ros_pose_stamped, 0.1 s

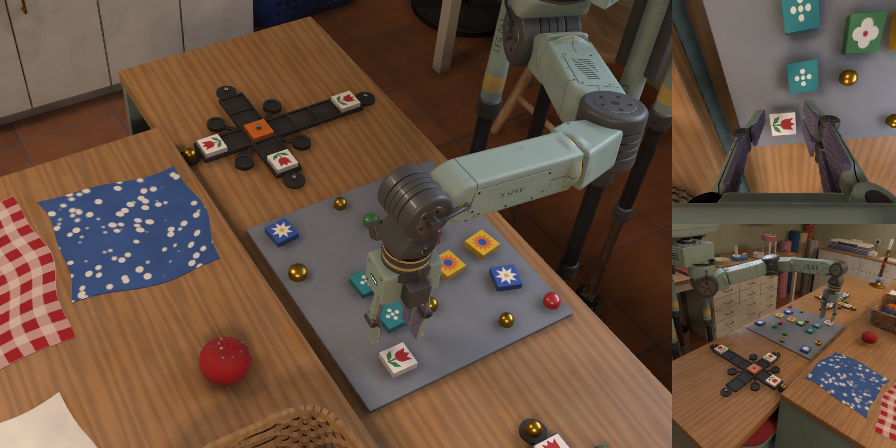R 817 195 61, 0 -1 -100, -93 37 0, 48. Camera 1446 625 1054, -52 -45 -73, -70 72 5
pose: {position: {x: 0.8167, y: 0.1953, z: 0.0606}, orientation: {x: 0.560, y: -0.828, z: 0.002, w: 0.001}}
gripper: {position: 0.0481}

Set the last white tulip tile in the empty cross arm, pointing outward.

pose: {position: {x: 0.8254, y: 0.2154, z: 0.0536}, orientation: {x: 0.593, y: -0.806, z: -0.001, w: -0.001}}
